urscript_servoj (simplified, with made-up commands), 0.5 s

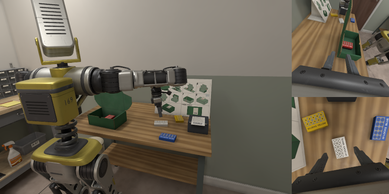R joints 87 65 -104 101 77 -79 123, 427 -370 92, 1 -17 -98, -99 -11 1, 82. L joints 80 41 -84 53 138 -89 -94, 530 203 210, -18 -79 -59, -97 22 1, 34. Torso joints 460. Base. Camera -550 -502 519, 93 22 -30, 22 -98 -5
right: servoj([1.5151, 1.1359, -1.8170, 1.7674, 1.3404, -1.3854, 2.1449])
right: rq_move(64)
left: servoj([1.4041, 0.7240, -1.4594, 0.9286, 2.4097, -1.5510, -1.6365])
left: rq_move(176)
set_torso([0.460])
set_base([0.000, 0.000, 0.0000])

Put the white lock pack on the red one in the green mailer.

right: servoj([1.4538, 1.0921, -1.8644, 1.7113, 1.3019, -1.2874, 2.1614])
left: servoj([1.4040, 0.7248, -1.4593, 0.9300, 2.4098, -1.5506, -1.6364])
set_base([0.000, 0.000, -0.0001])
